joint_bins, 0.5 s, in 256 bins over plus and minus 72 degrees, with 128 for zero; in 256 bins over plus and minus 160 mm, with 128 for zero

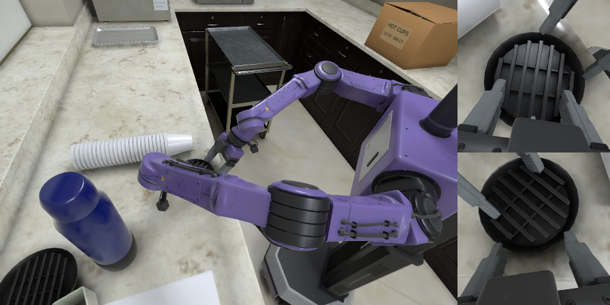R joints 97 -6 75 67 75 53 -171, 556 215 24, 33 47 -82, 81 -58 0, 77. L joints 122 41 26 69 12 -77 -77, 594 297 31, 3 -58 -82, -100 -5 0, 72. Torso joints 726. Camera 302 627 636, 29 -61 -74, -86 -50 7

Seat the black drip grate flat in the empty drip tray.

128 128 128 128 128 128 128 209 128 128 128 128 128 129 128 235 128
